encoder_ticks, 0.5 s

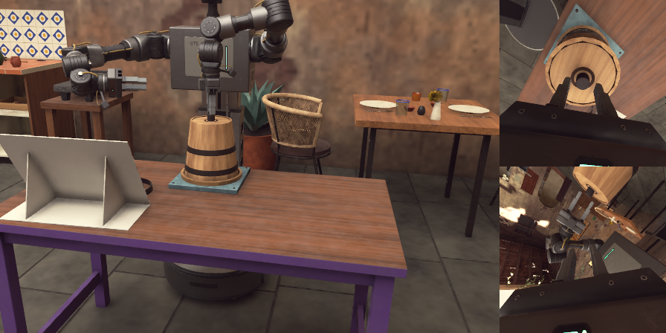R joints 83 40 -83 77 -40 76 3, 539 -141 1109, -43 90 -5, -59 -32 -74, 26. L joints 115 14 -108 109 -71 19 118, 478 94 1016, 0 0 -100, 92 40 0, 44. Torso joints 721. Base. Camera 2126 506 1380, -93 -15 -33, -16 99 2
2987,2505,1103,2922,1595,2911,2079,26,3361,2203,820,3283,1241,2269,3388,44,721,0,0,2048

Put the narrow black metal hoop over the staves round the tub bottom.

3143,2425,817,2877,1464,2809,2093,26,3386,2203,819,3282,1243,2295,3387,45,720,0,0,2048
